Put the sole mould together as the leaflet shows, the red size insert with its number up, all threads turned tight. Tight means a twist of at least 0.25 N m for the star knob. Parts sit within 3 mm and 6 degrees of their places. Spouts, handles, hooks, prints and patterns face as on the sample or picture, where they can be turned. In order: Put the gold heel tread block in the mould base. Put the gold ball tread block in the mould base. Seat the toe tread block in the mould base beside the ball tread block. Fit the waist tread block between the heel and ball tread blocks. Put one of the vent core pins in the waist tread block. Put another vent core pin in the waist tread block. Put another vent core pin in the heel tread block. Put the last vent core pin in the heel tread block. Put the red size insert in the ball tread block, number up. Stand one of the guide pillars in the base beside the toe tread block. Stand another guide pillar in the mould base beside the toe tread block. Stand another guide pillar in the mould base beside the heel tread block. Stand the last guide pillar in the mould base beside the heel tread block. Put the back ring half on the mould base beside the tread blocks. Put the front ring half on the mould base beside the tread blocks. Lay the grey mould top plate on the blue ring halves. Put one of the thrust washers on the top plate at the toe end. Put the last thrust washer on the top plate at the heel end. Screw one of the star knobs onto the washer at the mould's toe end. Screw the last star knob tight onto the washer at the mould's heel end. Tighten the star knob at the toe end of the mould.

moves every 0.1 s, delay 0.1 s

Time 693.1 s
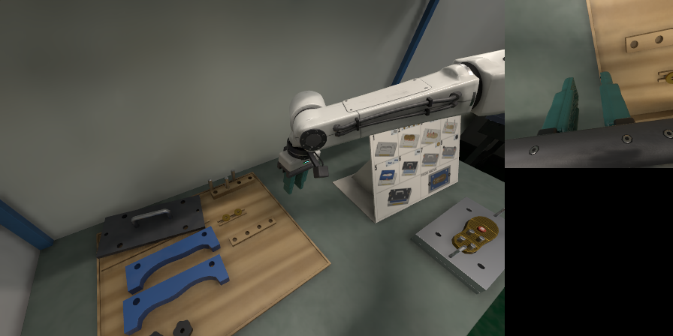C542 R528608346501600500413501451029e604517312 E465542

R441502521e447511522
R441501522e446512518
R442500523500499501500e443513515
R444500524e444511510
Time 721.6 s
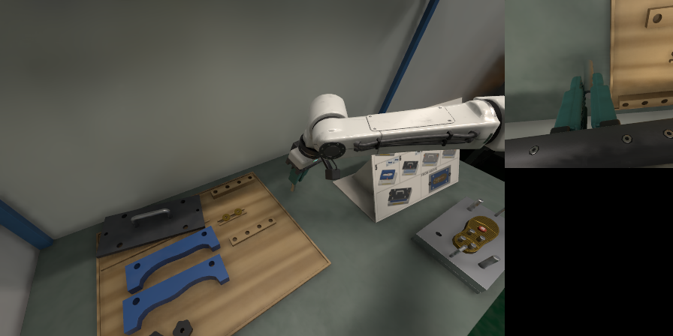C542 R538608353488598517418500442012e619532303 E465542

R553496472499498500500e540489454
R554496472500498500500e537488450
R555497473500497500500e532488448
R555498474500497500500e528488446
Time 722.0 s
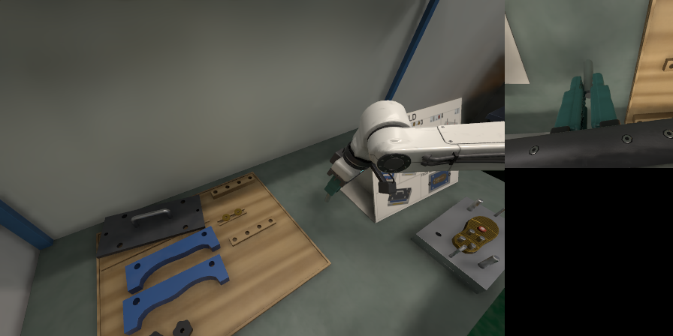C542 R561607341487598517420500439012e636528283 E465542

R555498475499498500500e524487446
R556499477499498500500e519489447
R557501480500497500500e514489450
R558503483500497499500
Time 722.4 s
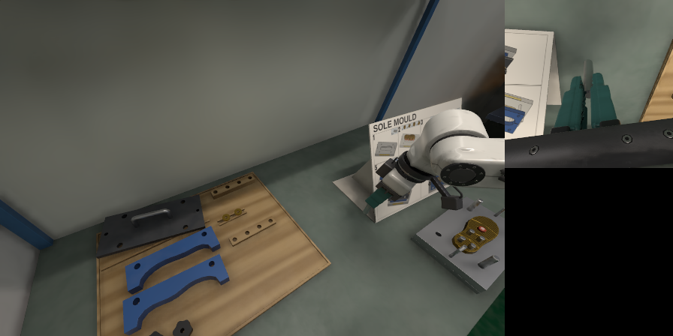C542 R588606329486598516423499436012e649522254 E465542

R558504485500497499500
R559506487500498500500
R558506489500498500500
R551506491500498500500
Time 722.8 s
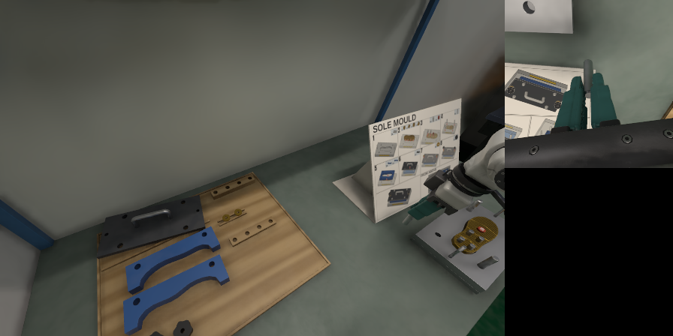C542 R610609324486598516426500433012e651521241 E465542

R541506494500498499500
R528504496e500500493
R517502498500499500500e500499497
R508500499e499498501
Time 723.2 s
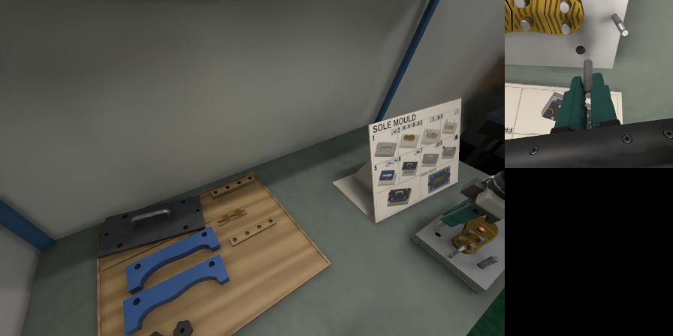C542 R628611321486598515427500431012e651521233 E465542

Re500500500
hold
hold
hold
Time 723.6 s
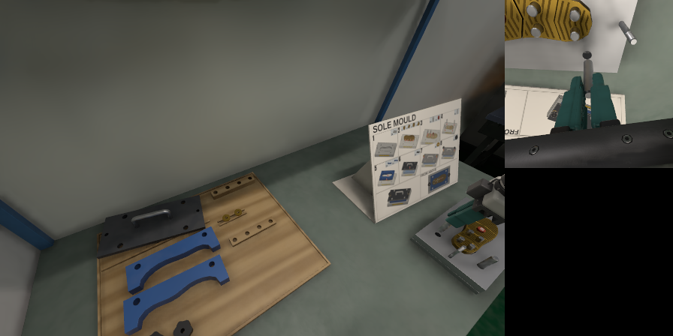C542 R630611321485598515428500431012e651521233 E465542

hold
hold
R499500501
hold
hold
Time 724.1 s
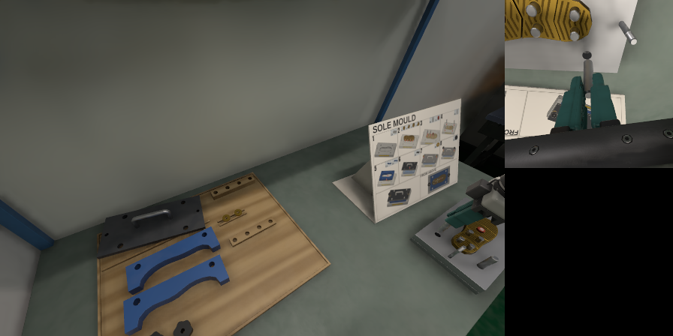C542 R630612321485598515428500431012e651521233 E465542

hold
R502504498500500499500
R503508496
R502509497
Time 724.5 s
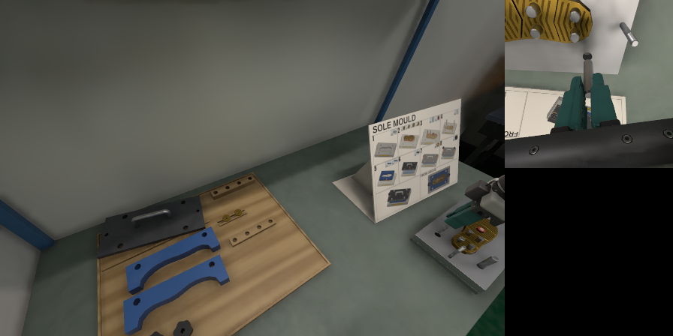C542 R630613320486598515428500431012e651522233 E465542

R501507499
R500508500
R500509500
R500510499
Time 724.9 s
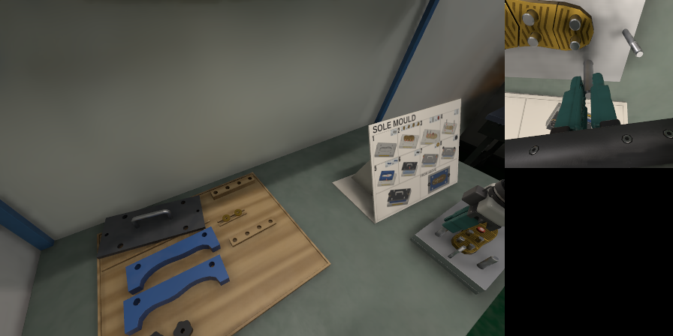C542 R631617320486598515428501431012e652524233 E465542

R500512499
R500513499
R500513499
R500513499
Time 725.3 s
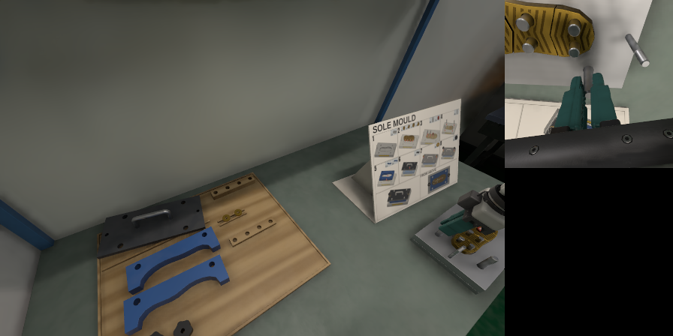C542 R631620320486598516428501431012e652527233 E465542

R500517499e500509504
Re500509504
R500518499
hold
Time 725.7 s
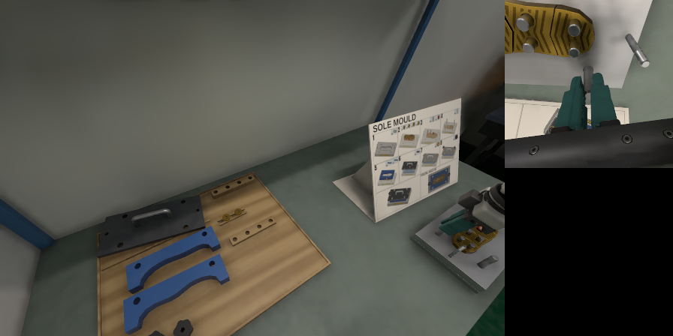C542 R631620320486598516428501431012e652527234 E465542

hold
R500509499
R500502499499500500511
R500500499
hold
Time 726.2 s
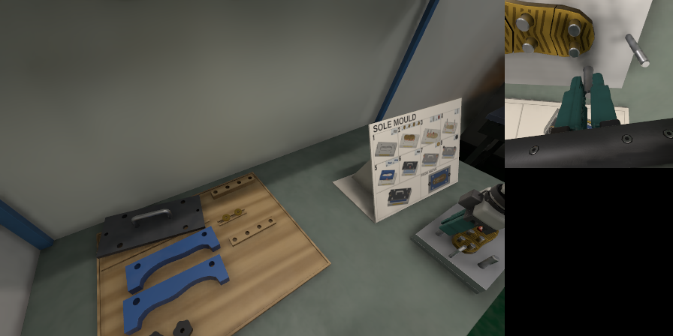C542 R631619320486598516428500431012e652526233 E465542

R500500499500501499500
hold
hold
R500500500
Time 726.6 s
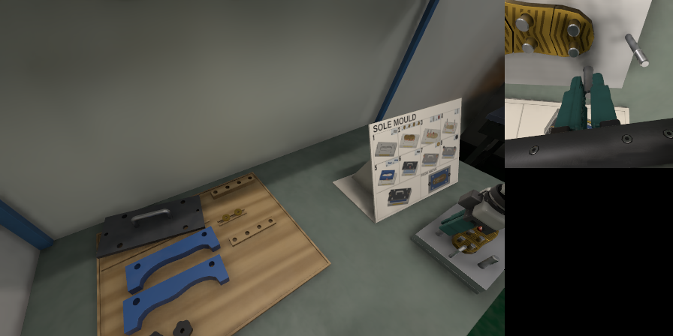C542 R631619320486598516428501431013e652527233 E465542

hold
R500498500
R500491500
R498484500500499500532
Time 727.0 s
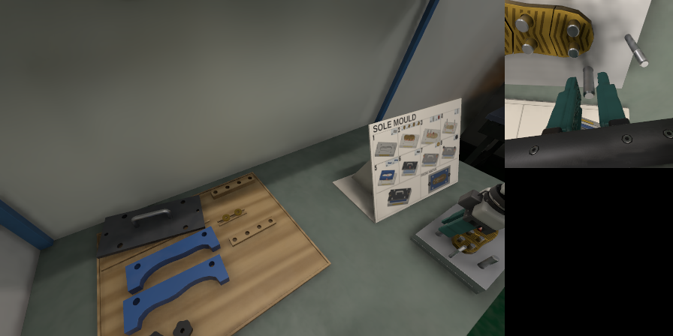C542 R631619320486598516427501431023e652526233 E465542

R491480500500498500500e498482502
R481479500499496500500e498482505
R465481501499492499500e498487511
R450486501499489499500e498490518
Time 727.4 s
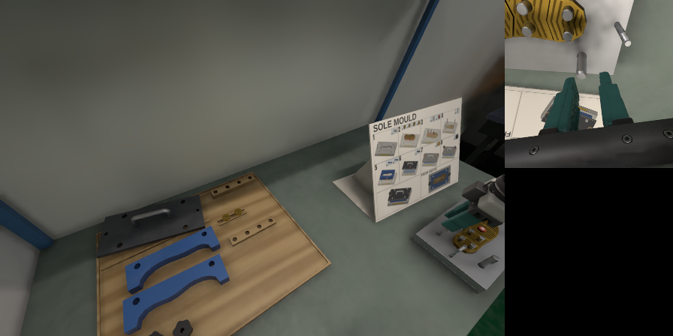C542 R627611320486598515430501429031e651520234 E465542

R441491502498487499500e497492528
R438494502498486498500e496495535
R437496501499486498500e494499539
R437498500499486498500e491502544
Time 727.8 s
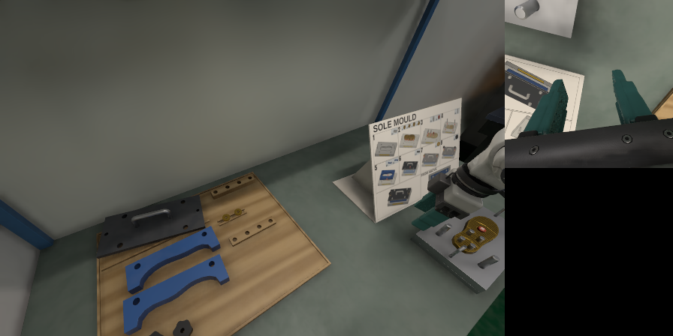C542 R599607321487599510446501416055e649517249 E465542

R437501500499486499500e487505549
R437502500499487499500
R437503499499487499500
R437504499499487498500
